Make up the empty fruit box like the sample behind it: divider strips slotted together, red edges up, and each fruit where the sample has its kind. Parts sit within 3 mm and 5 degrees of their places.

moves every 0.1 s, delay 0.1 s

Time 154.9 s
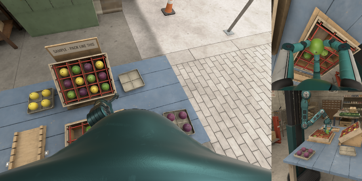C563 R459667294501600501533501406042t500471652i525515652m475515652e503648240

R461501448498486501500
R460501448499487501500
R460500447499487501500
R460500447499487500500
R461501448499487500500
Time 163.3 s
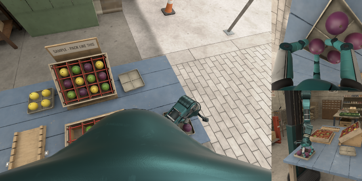C563 R574691305500600500403500475053t500466652i530518652m470517652e510646256

Rt500505500i497498500m504498500
Rt500505500m504498500
Rt500503499m503498499
Rt500508497i489494497m511494496
Rt500514494i482489493m518490492
Rt500516494i479488491m520488491
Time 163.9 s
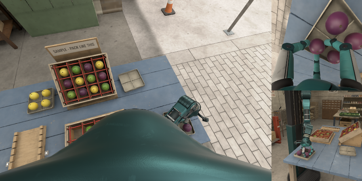C563 R574691305500600500403500475047t500469653i529516652m473516652e510646256

R500495500t500516494
R500483500
R500467501
R499452500
R490450502500497500500
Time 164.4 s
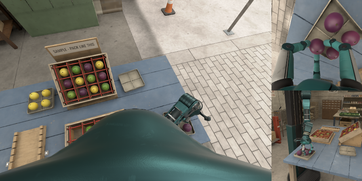C563 R574684305500600500403500475044t500471652i527516652m474515652e511646257

R469464508500489500500
R451480513499482501500
R442492515499480501500
R438498516500481501500
R438500516500482501500
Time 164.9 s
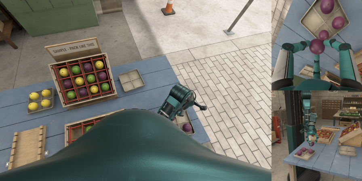C563 R556667310501600500411501454044t500471652i527516652m474515652e507646258

R438501515500483501500
R437501513500485501500
R437501511500486501500
R436501508500487501500
R436500505500487501500
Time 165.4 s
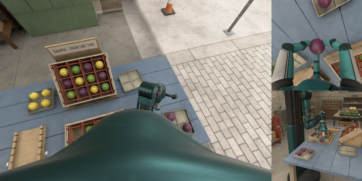C563 R522667318501600500429501429044t500471652i527516652m474515652e499648253

R436500501500488501500
R436501498500488501500
R436501495500488501500
R436501491500488501500
R437500487499488501500
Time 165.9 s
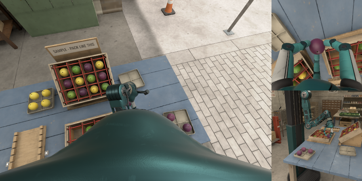C563 R487667319501600500447501415044t500471652i527516652m474515652e495648253

R438500483499488501500
R439500480500487502500
R440501477500486502500
R441501474499486501500
R441501472499485501500
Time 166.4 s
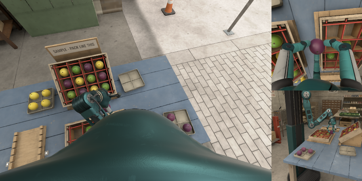C563 R454667310501600501469501405044t500471652i527516652m474515652e488647255

R442500471500483501500
R443500471500482501500
R445500471499481501500
R450500474499481501500
R462501480499485500500
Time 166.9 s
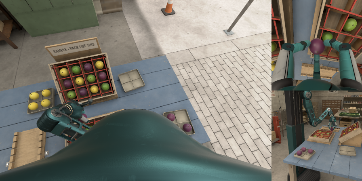C563 R422667295501600501501501400044t500471652i527516652m474515652e474644255

R475501487500490500500
R488500494500495501500
hold
hold
hold
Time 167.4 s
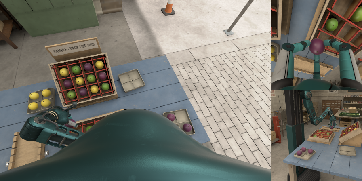C563 R410667289501600500517500401044t500471652i527516652m474515652e468642254

B499500499
B496500493
B492500483
B487500472
R501499499 B483501463
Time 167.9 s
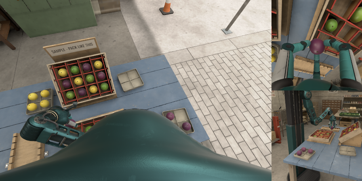C563 R411667288500600500517500401044t500471652i527516652m474515652e469642254

B478501454
B474501447
R500500500 B471502439
B469502433
B466502429
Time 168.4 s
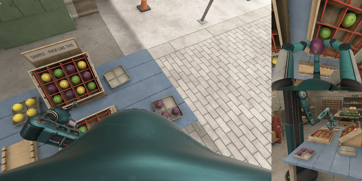C563 R410667289500600500517500401044t500471652i527516652m474515652e468642254

B463503425
B462503422
B462503422
B462503422
R500500501 B462503422
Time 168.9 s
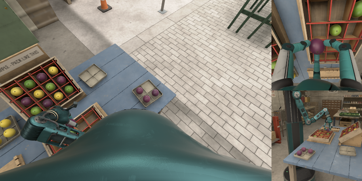C563 R410667289500600500517500401044t500471652i527516652m474515652e468642255

B464503425
B465503429
B467502434
R499500499 B471502441
B474502446
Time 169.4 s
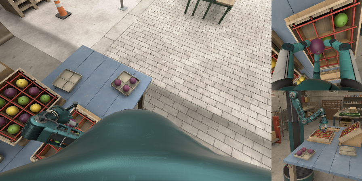C563 R411667289500600500517500401044t500471652i527516652m474515652e468642254

B478502454
B482501464
B486501473
B491501481
B496501490
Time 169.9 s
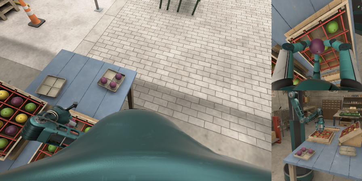C563 R411667289500600500517500401044t500471652i527516652m474515652e468642255

R499500500
hold
hold
hold
hold
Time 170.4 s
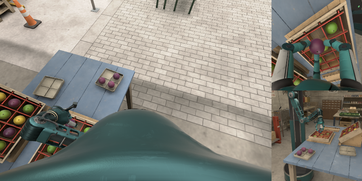C563 R410667288500600500517500401044t500471652i527516652m474515652e468642254

R501507498 B500500500
R501514497500499500500
R501518498
R501519499
R501520500
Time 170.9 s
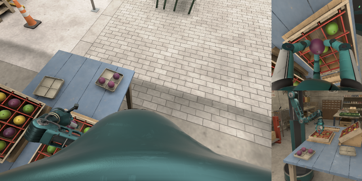C563 R411672288500600500518500402044t500471652i527516652m474515652e471643253

R500520500
R500519500
R500516500
R500509500
Rt500514495i480489490m519490492
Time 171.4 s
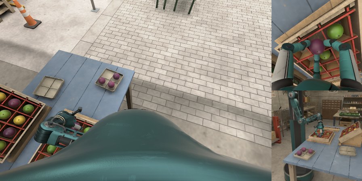C563 R411683288500600500518500402044t500471652i527516652m474515652e474644252

hold
hold
Rt500507498i490494497m510495497
Rt500501500i500500501m501500500
Rt500499500i501500500m499500500
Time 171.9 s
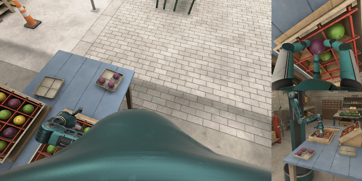C563 R411684288500600500518500402045t500470652i527516652m473515652e474644252

Rt500499500i501501500m499501500
Rt500498499i501501499m499501499
R500500500
Rm499501500
Rt500498500
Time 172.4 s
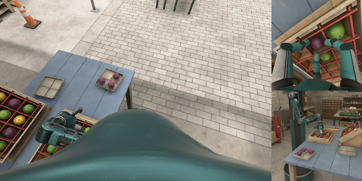C563 R411684288500600500518500402050t500467652i530517652m471516652e474644252

R501492501t500498501i501500501
R501479502
R507473514500501500500
R518478533500503500500m499501500
R527487548500504500500
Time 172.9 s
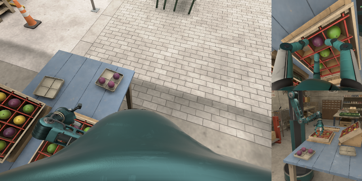C563 R413675293500600500516500401053t500465653i530518653m470517652e473644254

R531495555500504500500
R532499557500505500500
R531500556500505500500
R531500556500504499500
R531500557501504499500
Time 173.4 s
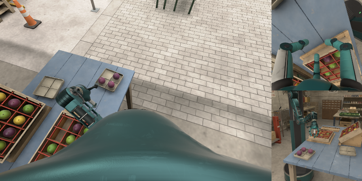C563 R430673322500600499508499400053t500465653i530518653m469518652e476643263

R531500557501505500500
R531500556501505500500
R531499556501505500500
R531499557501504500500
R531500557501504500500
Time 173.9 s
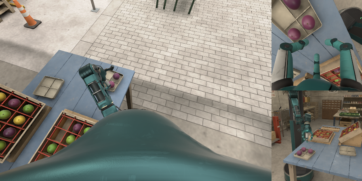C563 R448673353500600499499499400053t500465653i530518653m469518652e478638279

R530500556501505500500
R527504550501504500500
R522511540501503500500
R514517526
R505522512502501500500
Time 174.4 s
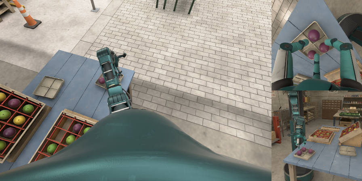C563 R464676379500600499492499400053t500465653i530518653m469518652e481627298

R500519503
R499509500
R499502499
R500501499500500500500
hold
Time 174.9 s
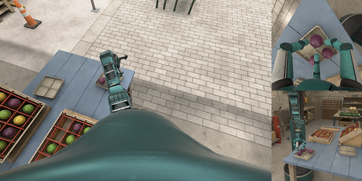C563 R464682381500600500492500400053t500465653i530518653m469518652e482626300

hold
R498510500t500496500i503502500m497502500
R497519500
R498520500t500497500m498501500
R500516501
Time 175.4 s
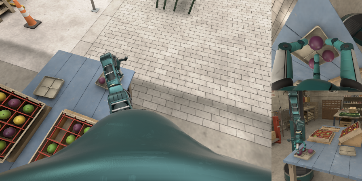C563 R464688381500600500491500400059t500462653i533519653m467519652e481626300

R500509500
hold
R500500500
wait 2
Rt500503500i497498500m502499500
Rt500505500i495497500m504498500
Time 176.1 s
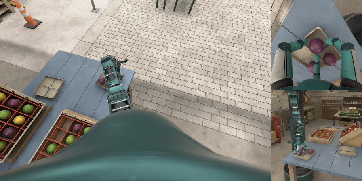C563 R464691381500600500491500400060t500462653i533519653m467519652e481625301

Rt500505500
Rt500505500i495497500m504498500
Rt500505500i495497500m504498500
Rt500501500i499500500m504498500
Rm504498500
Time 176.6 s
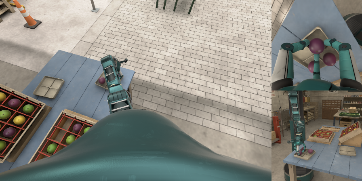C563 R464691381500600500491500400048t500468653i528516653m472516652e481625301

Rt500504499i494497498m503498499
Rt500512496i486492495m510494496
Rt500518494i479487491m517490492
R500498500t500519493i477487490m520489491
R500487500
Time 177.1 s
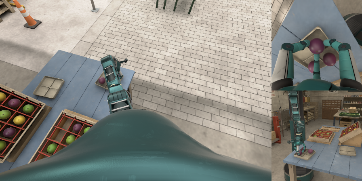C563 R464691381500600500491500400044t500469652i527515653m474515652e481625301

R500473500
R500458499
R498449495
R492458477500496500500
R485474458499493500500
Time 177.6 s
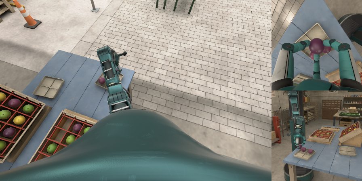C563 R463671379500600501492501400043t500470652i526515652m475515652e481626300

R481489445499491500500
R480497441499490500500
R479500440499490499500
R479500440499490499500
R479501440499490500500
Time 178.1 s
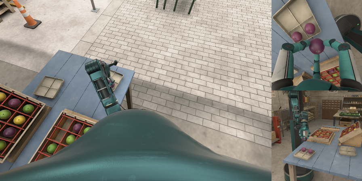C563 R452667350500600501510501400043t500470652i526515652m475515652e481638281

R479502440498490500500
R479501440498490500500
R480501440499489500500
R479501440499489500500
R479501440499490500500
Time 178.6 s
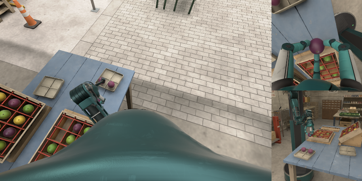C563 R440667317500600501529501404043t500470652i526515652m475515652e483645261

R479501441499490500500
R480501441499490500500
R479500441499490500500
R479500440499490500500
R479501440498490500500
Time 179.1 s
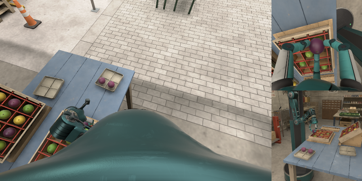C563 R429667285500600501546501411043t500470652i526515652m475515652e487647250

R479501440498490500500
R479501441499490500500
R481502445499491500500i479487490
R485506457499492500500i479487490
R490512471499494500500i479487490
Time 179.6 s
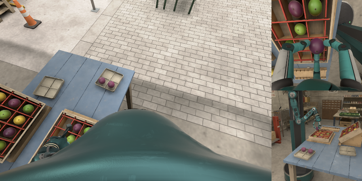C563 R418667254500600501561500421043t500470652i526515652m475515652e484647245

R494517483i479486490
R497520492i479486490
R499521497i479486490
R500521499i479486490
R500520500i480486490
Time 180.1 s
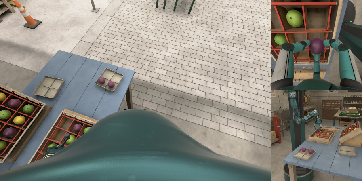C563 R415678248501600500564500423043t500470652i526515652m475515652e485647243

R500518500i480486490
R501511500i480486490
Ri480486490
Ri480486490
Ri480486490
Rt500513495i484489493m514492494
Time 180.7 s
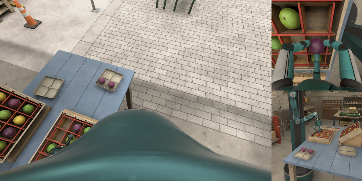C563 R415684248500600500564500423043t500470652i526515652m475515652e488647244

Rt500504498i495496498m505497498
Rt500499500i501500500m499500500
Rt500499500
Rt500499500i501501500m499501500
Rt500498500i501501500m498501500
Rt500498500i502501500m498501500
hold
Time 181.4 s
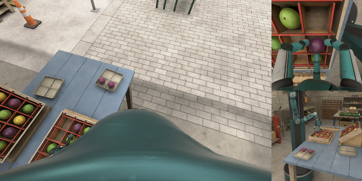C563 R415684248500600500564500423050t500466653i529517653m472516652e488647244

R500498500t500499500
R500487501
R501476506m499501501
R503475523500503500500
R507480542500507500500
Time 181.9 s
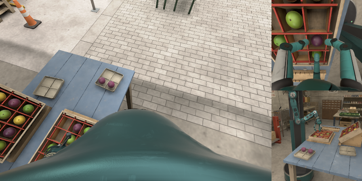C563 R416677250500600500564500423053t500465653i530518653m470517652e487647244

R509489554500509500500
R510497559500509500500
R510500560501509500500
R510500560501509500500
R510500560501509500500
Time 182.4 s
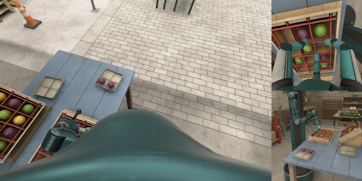C563 R421673280500600499550500413054t500465653i530518653m470518653e486647248

R510500560501509500500
R510500560501509500500
R510500561501509499500
R510501561501509499500
R509500560501509500500
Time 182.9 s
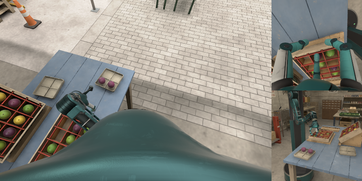C563 R427673314500600499534499406054t500465653i530518653m470518653e480645259

R509500560501509500500
R510500560501509500500
R510500560501509500500
R509500560501509500500
R509500560501509500500
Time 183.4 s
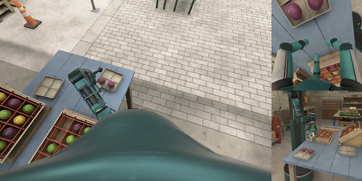C563 R434673347500600499518499402054t500465653i530518653m470518653e474638277

R509501557501509500500
R507508546501507500500
R504516533502505501500
R501521517502503501500
R500521506501501500500
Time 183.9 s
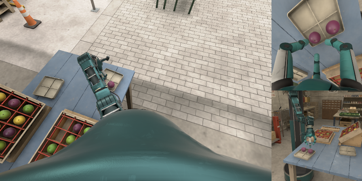C563 R438677371500600499505499400054t500465653i530518653m470518653e471626295

R499514501
hold
R499501499
hold
hold
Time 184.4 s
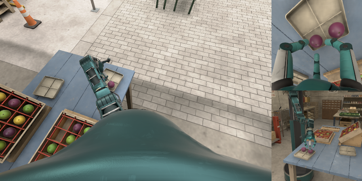C563 R438682372500600500505500400054t500465653i530518653m470518653e470625296

hold
R498510500t500497500i503502500m497502500
R497519500
R498520500
R499516500
R500510500
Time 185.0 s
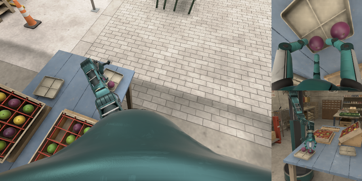C563 R437688372500600500505500400059t500462653i533519653m467519653e470624297

hold
hold
hold
Rt500503500i497498500m503498500
Rt500505500i495497500m505497500
Rt500505500
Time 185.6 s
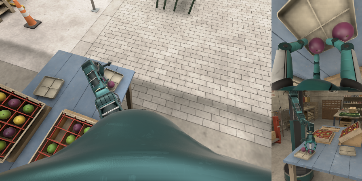C563 R437691372500600500505500400059t500462653i533519653m467519653e470624297

Rt500505500i495497500m505497500
Rt500501500i498499500m505497500
Rm505497500
Ri499500499m505497499
Rt500508498i491495497m507496497
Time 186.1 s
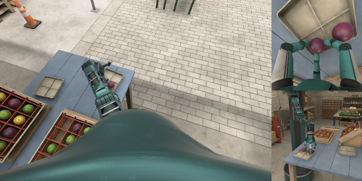C563 R437691372500600500505500400048t500466653i529517653m474515653e470624297

Rt500514495i483490493m514492493
Rt500519493i476486490m520488490
R500498500i477487490
R500486500i478487490
R500472500
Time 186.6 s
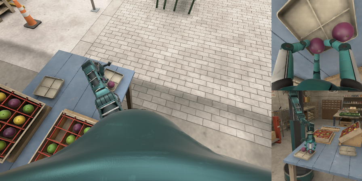C563 R437691372500600500505500400044t500469652i527516652m476514652e470624297

R499455499
R497447494
R488458476500499500500
R478476456500498500500
R472490445499498499500
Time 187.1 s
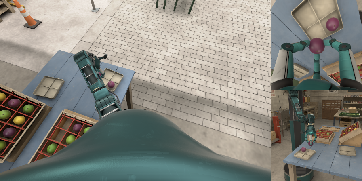C563 R435669367500600501505501400043t500469652i527516652m476514652e469626294

R470497442499498499500
R470501441499498500500
R471501441499498500500
R471501442499497500500
R471501442
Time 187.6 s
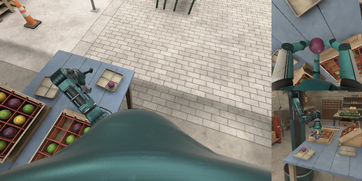C563 R419667337500600501509501400043t500469652i527516652m476514652e465635277

R470500442499498500500
R470500442499498500500i479486490
R471500442499498499500i479486490
R472500442499497499500i479486490
R471500443i479486490
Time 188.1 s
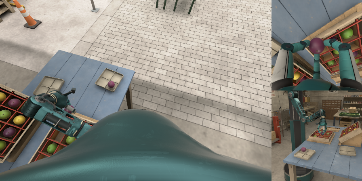C563 R402667305500600500513500401043t500469652i527516652m476514652e459637263

R472501446500498500500i479486490
R478505456500498500500i479486490
R485510469499498501500i479486490
R491515482499499501500i479486490
R496519492i479486490
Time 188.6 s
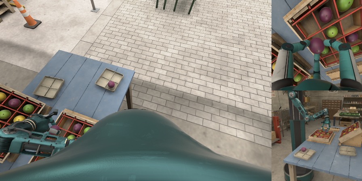C563 R389669280500600501517501402043t500469652i527516652m476514652e453635253

R499521498i479486490
R500522499i479486490
R500521500i479486490
R500519500i479486490
R500511500i480486490
